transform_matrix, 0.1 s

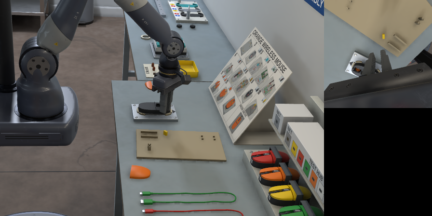R 460 4 890, -1 0 -100, -67 -74 1, 16. Base. Camera 176 -1511 1697, 16 87 -46, 99 -14 8
matrix: 0.738 -0.674 -0.006 0.460 -0.674 -0.738 -0.002 0.004 -0.003 0.005 -1.000 0.890; gripper: 0.016
base: 0.000 0.000 0.000

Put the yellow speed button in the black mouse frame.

matrix: 0.617 -0.787 -0.007 0.464 -0.787 -0.617 -0.001 -0.027 -0.003 0.006 -1.000 0.883
